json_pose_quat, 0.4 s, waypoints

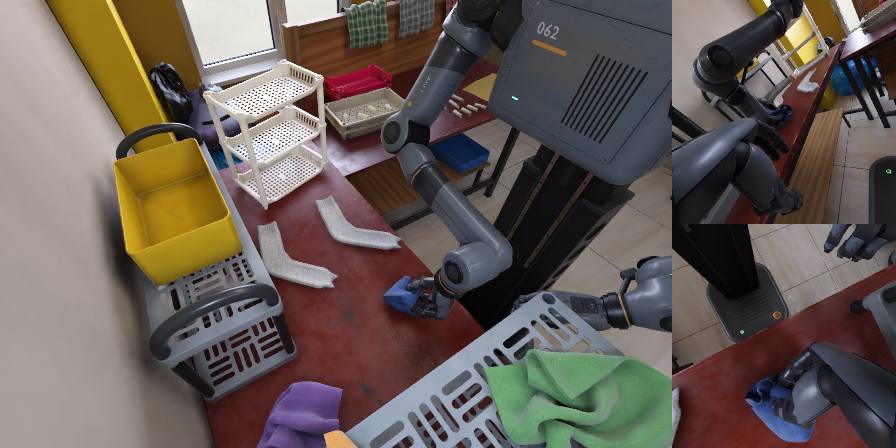R 334 -5 44, 31 -70 -64, -27 58 -77, 9, tips 17 32 123, 24 57 125, 6 58 124, -13 52 121. L 158 177 57, 18 -17 -97, -69 68 -25, 52, tips 17 -12 124, 27 -81 124, 6 -81 124, -16 -82 121. Base. Camera 669 255 743, -30 -59 -75, -87 49 -3
{"right": {"position": [0.334, -0.005, 0.044], "rotation": [0.086, -0.194, 0.885, -0.414], "gripper": 0.009, "thumb": [0.017, 0.032, 0.123], "index": [0.024, 0.057, 0.125], "middle": [0.006, 0.058, 0.124], "ring": [-0.013, 0.052, 0.121]}, "left": {"position": [0.158, 0.177, 0.057], "rotation": [0.051, -0.381, 0.916, -0.115], "gripper": 0.052, "thumb": [0.017, -0.012, 0.124], "index": [0.027, -0.081, 0.124], "middle": [0.006, -0.081, 0.124], "ring": [-0.016, -0.082, 0.121]}, "base": [0.000, 0.000, 0.000]}

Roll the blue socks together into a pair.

{"right": {"position": [0.331, 0.004, 0.041], "rotation": [0.104, -0.195, 0.860, -0.459], "gripper": 0.008, "thumb": [0.017, 0.033, 0.123], "index": [0.024, 0.056, 0.125]}, "left": {"position": [0.158, 0.178, 0.057], "index": [0.026, -0.081, 0.124], "ring": [-0.016, -0.081, 0.121]}}
